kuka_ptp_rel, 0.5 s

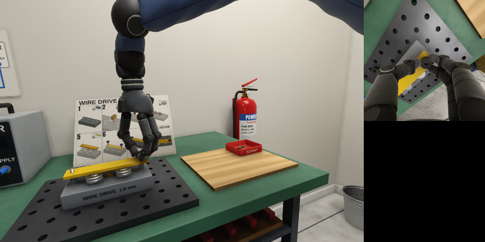R joints -10 136 3 111 -61 37 -32, 605 -578 96, 0 0 -100, -93 37 0, 17, tips 0 -19 175, 15 20 177, -15 20 177. Torso joints 479. Base. Camera 408 -115 266, 14 -97 -18, -99 -13 -6

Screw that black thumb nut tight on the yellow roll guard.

PTP_REL {A1 -0.36, A2 -4.40, A3 4.60, A4 -0.26, A5 -6.56, A6 -2.28, A7 51.06}
GRIP(2.1)
